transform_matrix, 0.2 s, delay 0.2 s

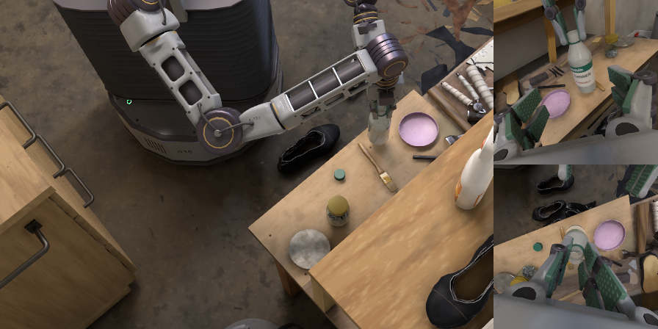R 609 -362 613, 0 0 -100, 99 14 0, 21. L 601 -248 556, 22 -90 -38, -97 -24 1, 100. Camera 536 -1173 2081, -15 40 -90, 99 9 -13
right matrix: -0.136 0.991 0.001 0.609 0.991 0.136 0.004 -0.362 0.003 0.002 -1.000 0.613; gripper: 0.021
left matrix: 0.097 -0.971 0.218 0.601 -0.362 -0.238 -0.901 -0.248 0.927 0.009 -0.375 0.556; gripper: 0.100

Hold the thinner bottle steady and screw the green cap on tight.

right matrix: -0.223 0.975 0.007 0.619 0.975 0.223 0.010 -0.327 0.008 0.009 -1.000 0.608; gripper: 0.013
left matrix: 0.096 -0.971 0.218 0.601 -0.363 -0.238 -0.901 -0.248 0.927 0.008 -0.375 0.556
